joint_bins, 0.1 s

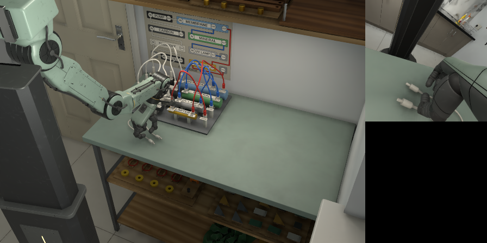R joints 21 26 53 12 -111 -159, 493 -137 27, 5 -4 -100, -76 65 -6, 8, tips 22 37 128, 24 76 130, 7 53 89, -13 48 80. Torso joints 814. Base. Camera -783 -624 1249, 74 18 -65, 21 -98 -4

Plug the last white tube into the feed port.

126 131 118 123 132 125 17 128 126 129 128 129 129 128 128 129 128 128 129 128 128 128 128
